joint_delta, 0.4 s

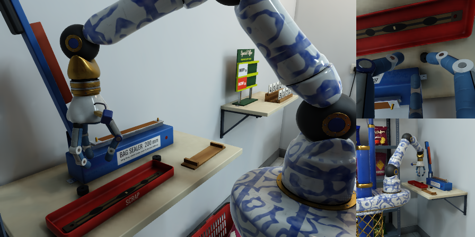R joints -27 31 14 87 -7 63 -10, 466 300 954, -1 1 -100, 62 78 0, 41, tips 0 -29 146, 24 14 147, -24 14 146. Torso joints 491. Base. Camera -2 558 1194, 61 -74 -29, -77 -64 -1

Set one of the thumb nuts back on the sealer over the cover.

R496566513449476487433501t500501499i501500500m499500500 B500500500
